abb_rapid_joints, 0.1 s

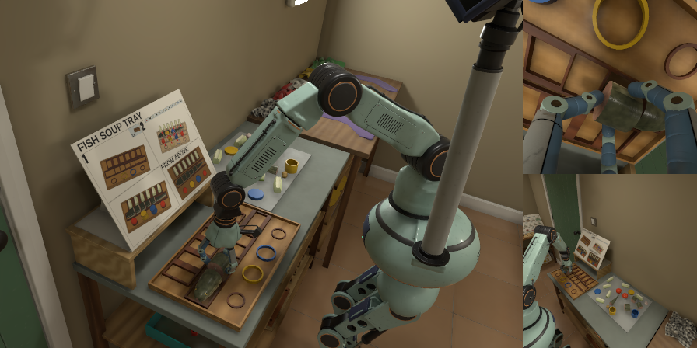R joints -39 50 89 -7 36 -43, 418 357 53, 1 0 -100, 4 100 0, 42, tips 0 -17 145, 31 15 147, -32 16 147. Torso joints 291. Base. Camera 90 1057 885, 27 -78 -56, -91 -40 11
MoveAbsJ [-38.8,49.9,88.6,-7.3,36.0,-43.0], vmax, fine, tool0;
g_MoveTo 42.4;
Set_thumb [0.0,-17.0,145.3];
Set_index [31.0,15.4,146.6];
Set_middle [-32.1,16.1,146.8];
Set_torso [291.2];
Set_base [0.0,0.0,0.0];

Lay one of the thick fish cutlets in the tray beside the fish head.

MoveAbsJ [-38.8,50.4,88.5,-7.4,35.7,-43.7], vmax, fine, tool0;
g_MoveTo 27.4;
Set_thumb [0.0,-11.0,142.7];
Set_index [16.9,9.8,142.8];
Set_middle [-17.6,10.5,142.6];
